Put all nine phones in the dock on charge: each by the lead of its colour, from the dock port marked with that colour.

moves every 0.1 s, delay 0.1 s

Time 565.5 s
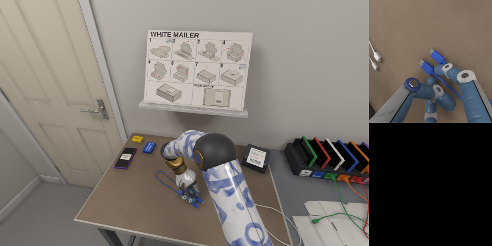C537 R515678345546583469431556547022t500528600i513506646m487506646e518573312

Rt500500501i492495498m506495499
Ri490496496m510497496
Rt500501502i489497495m512498495
Ri492497496m510498495
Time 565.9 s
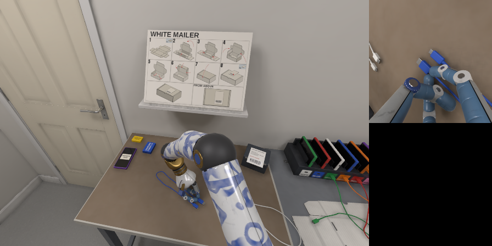C537 R515679344546583469432556547011t500528601i506501643m493501643e518573312

Rt500500498i491497495m511498495
Rt500499498i488498494m512499494
Rt500499498i487499493m514501493
Ri485501492m515502492
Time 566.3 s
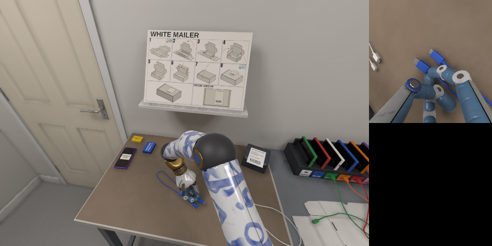C537 R515679344546583469432556547010t500527599i506501643m494501643e518573312

hold
Ri489500494m511500494
hold
hold
hold
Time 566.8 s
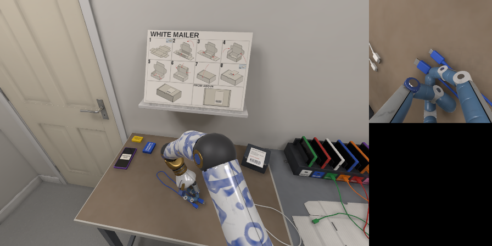C537 R515679344546583469432556547011t500527599i506503644m494503644e518573312

hold
hold
hold
hold
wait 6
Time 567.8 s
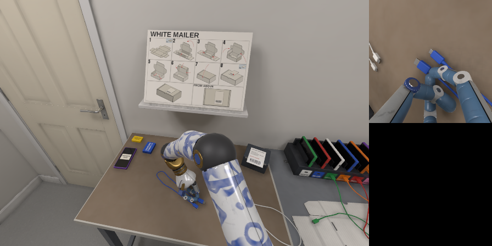C537 R515679344546583469432556547011t500527599i506503644m494503644e518573312

R500497500t500501502
R500494500t500500499
R500490500
R500487500
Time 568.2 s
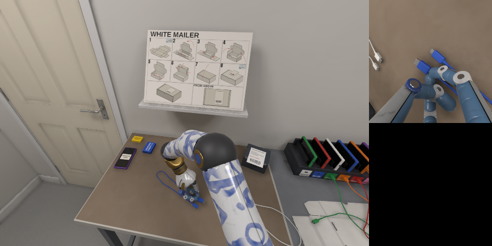C537 R515676345546583469431556547011t500528599i506503644m494503644e519571311

R500488500
R500492500t500500501
R501496500
hold
